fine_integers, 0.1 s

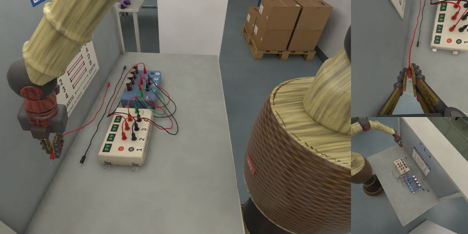R 773 -73 231, 26 -17 -95, -97 -5 -26, 11. Base. Camera 459 359 730, -7 -73 -68, -100 9 0
77289,-7341,23140,-21811,21232,-4801,1097,0,0,0

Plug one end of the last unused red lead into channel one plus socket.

73969,-7912,24930,-22852,20405,-6928,10,4,-2,2
